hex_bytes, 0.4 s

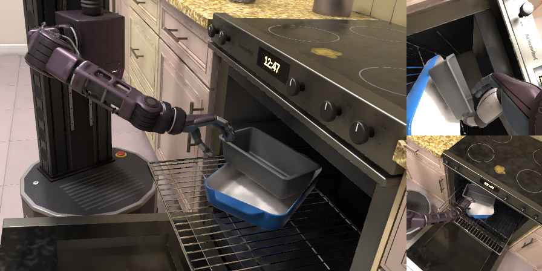R 77 472 910, 66 74 -13, 67 -49 57, 41, tips 13 12 104, 18 66 105, 3 67 105, -11 67 102, -23 69 91. Camera 638, 4 44 90, 100 -8 0

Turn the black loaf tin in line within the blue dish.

76AA41A0C9827785CC7C2800800800800800800800800800800800800800800800
